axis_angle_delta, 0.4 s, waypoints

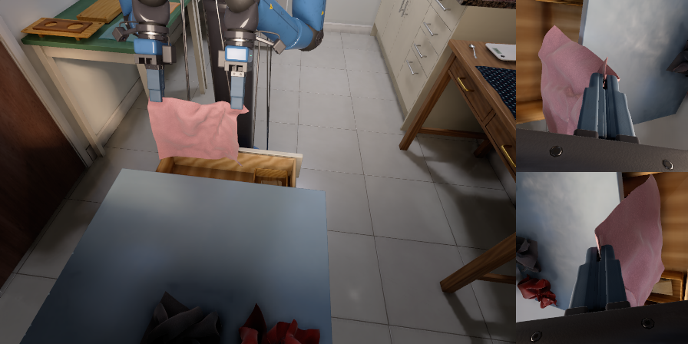R 351 -97 329, 46 1 -89, -89 0 -46, 2. L 350 98 329, 47 1 -88, 88 1 47, 2. Base. Camera 892 199 727, -65 -5 -76, -11 99 3

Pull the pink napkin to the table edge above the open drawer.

right position: 0.0 0.0 -3.8; gripper: 0.2
left position: 0.0 0.0 -3.8; rotation: -0.85 0.41 -0.32 0.1; gripper: 0.3
base: 0.1 -0.1 0.0
